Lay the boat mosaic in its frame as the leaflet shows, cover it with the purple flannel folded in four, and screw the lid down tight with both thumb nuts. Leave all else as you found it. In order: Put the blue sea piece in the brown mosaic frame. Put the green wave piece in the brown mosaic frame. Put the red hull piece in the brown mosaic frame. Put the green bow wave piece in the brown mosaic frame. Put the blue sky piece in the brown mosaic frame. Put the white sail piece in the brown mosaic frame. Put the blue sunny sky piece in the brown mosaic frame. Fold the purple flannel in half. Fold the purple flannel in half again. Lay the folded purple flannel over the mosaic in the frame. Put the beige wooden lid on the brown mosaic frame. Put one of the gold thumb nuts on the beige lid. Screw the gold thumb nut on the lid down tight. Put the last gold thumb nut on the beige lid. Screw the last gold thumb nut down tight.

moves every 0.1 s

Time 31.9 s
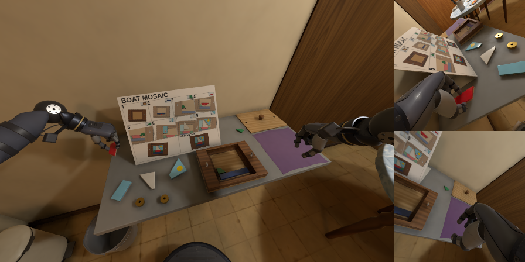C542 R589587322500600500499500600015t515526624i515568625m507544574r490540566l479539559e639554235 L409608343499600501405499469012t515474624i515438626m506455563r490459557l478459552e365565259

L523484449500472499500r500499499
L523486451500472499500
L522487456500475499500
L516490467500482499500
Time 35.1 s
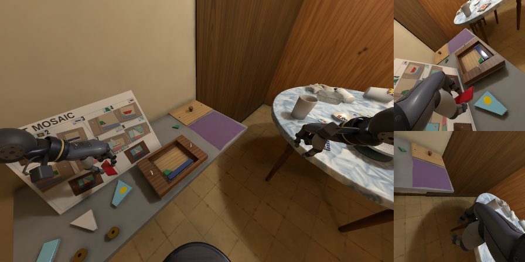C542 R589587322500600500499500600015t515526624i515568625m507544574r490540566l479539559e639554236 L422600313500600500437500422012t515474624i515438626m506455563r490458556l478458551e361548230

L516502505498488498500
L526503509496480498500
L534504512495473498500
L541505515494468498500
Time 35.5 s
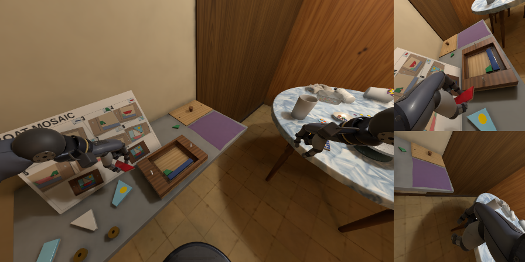C542 R589587322501600500499500600015t515526624i515568625m507544574r490540566l479539559e639554236 L433601317504600495460497408012t515474624i515438626m506455563r490458556l478458551e361556243

L546505517493464498500
L548505518492462498500e540541590
L549505518491462499500e553532588
L550506518490463501500e562515582
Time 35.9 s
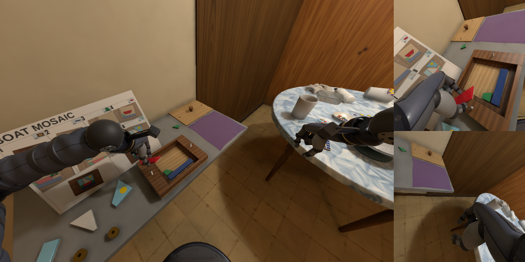C542 R589587322501600500499500600015t515526624i515568625m507544574r490540566l479539559e639554235 L457604325514598486521484404012t515474624i515438626m506455563r490458556l478458551e377573279

L551507517489463501500e566494572
L546509516489465502500e558481556
L536514513491472502500e548482538
L524519508494481502500e531487522
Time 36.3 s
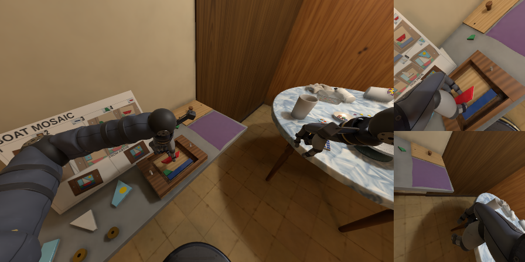C542 R589587322500600500499500600015t515526624i515568625m507544574r490540566l479539559e638554235 L475609331519596480562472427012t515474624i515438626m506455563r490458556l478458551e402569304

L512525504497490501500e514489510
L504524502499496500500e502491503
L500517500e498496500
L499509499e499497500
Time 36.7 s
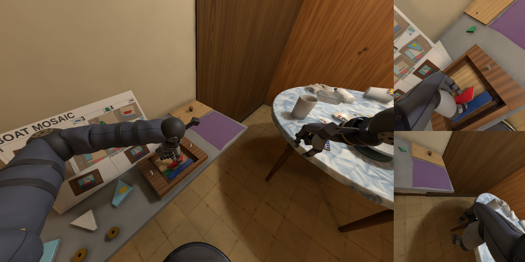C542 R589587322500600500499500600015t515526624i515568625m507544574r490540566l479539559e639554235 L477618332520596479567471432012t515474624i515438626m506455563r490458556l478458551e406565307

L500503500
L500500500
hold
hold
L499503500
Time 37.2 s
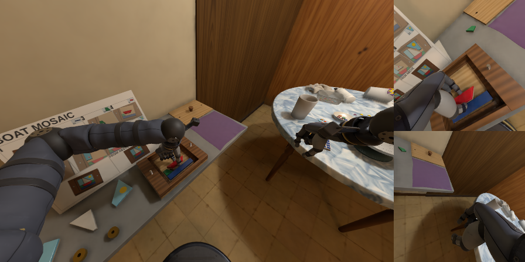C542 R589586322500600500499500600015t515526624i515568625m507544574r490540566l479539559e639554236 L477618332520596479567471431012t515474624i515438626m506455563r490458556l478458551e406564307

L499506501
L499507501500499500500
L499506500
hold
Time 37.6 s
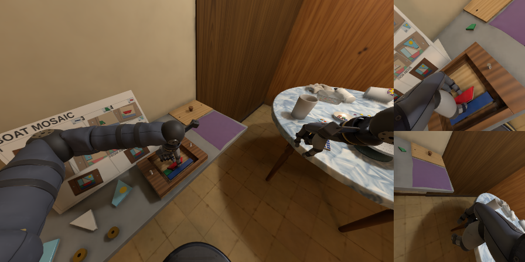C542 R589586322500600500499500600015t515526624i515568625m507544574r490540566l479539559e639554235 L477621332520596479567471432012t515474624i515438626m506455563r490458556l478458551e406566307

L500501500
hold
hold
Lt500490498i501508498
Lt500497499i500503499
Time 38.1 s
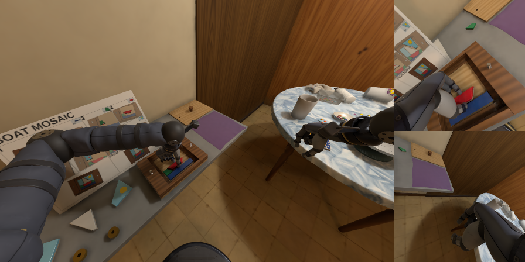C542 R589586322500600500499500600015t515526624i515568625m507544574r490540566l479539559e639554236 L477621332520596480568471432012t515474624i515438626m506455563r490458556l478458551e406566307

Lt500501500i500499500
Lt500502500i500498500
Lt501503500i500497500
Lt500504500i499496500
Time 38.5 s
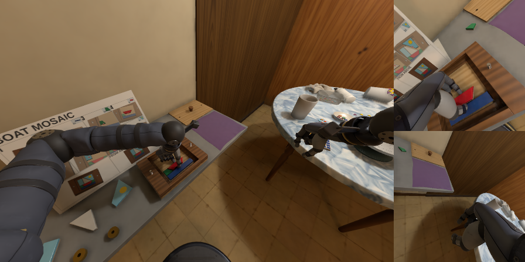C542 R589586322500600500499500600015t515526624i515568625m507544574r490540566l479539559e639554236 L477621332520596480568472432016t515477625i515436626m506455563r490458556l478458551e406566307

Li499492500m500502503r500500503l500501501
Lt500499500i500492500m500501504r500501504l501503503
Li500492500m500501507r500500505l501502505
Lm500500504r500501504l500501503
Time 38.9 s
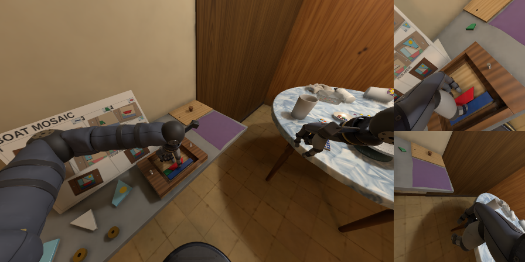C542 R589586322500600500499500600015t515526624i515568625m507544574r490540566l479539559e638554236 L477621332520596480567472432019t515477625i515430625m506456569r490458561l479461555e406566307

Lr499500504l500500502
L500498500m500500502r500500502l500500502
L500495500r500500502
L500488500i500500501m500500502r500500502l500500502e498487501
